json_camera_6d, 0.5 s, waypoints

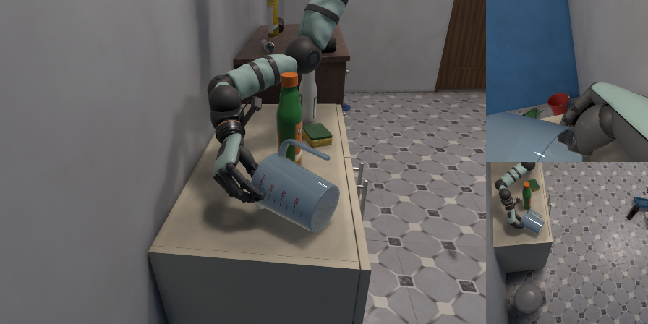R 32 63 690, 62 78 -2, -55 42 -72, 0, tips 14 41 123, 21 53 125, 5 51 124, -11 48 121, -28 49 110. Base. Camera 477, -7 -86 -50
{"arm": {"position": [0.032, 0.063, 0.690], "rotation": [0.554, -0.459, -0.694, -0.552, 0.422, -0.719], "gripper": 0.000, "thumb": [0.014, 0.041, 0.123], "index": [0.021, 0.053, 0.125], "middle": [0.005, 0.051, 0.124], "ring": [-0.011, 0.048, 0.121], "little": [-0.028, 0.049, 0.110]}, "base": [0.000, 0.000, 0.000]}

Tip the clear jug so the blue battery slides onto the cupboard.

{"arm": {"position": [0.044, 0.063, 0.679], "rotation": [0.456, -0.595, -0.661, -0.573, 0.372, -0.730], "gripper": 0.000, "thumb": [0.019, 0.069, 0.109], "index": [0.019, 0.033, 0.115], "middle": [0.005, 0.044, 0.121], "ring": [-0.011, 0.045, 0.120], "little": [-0.029, 0.049, 0.110]}, "base": [0.000, 0.000, 0.000]}
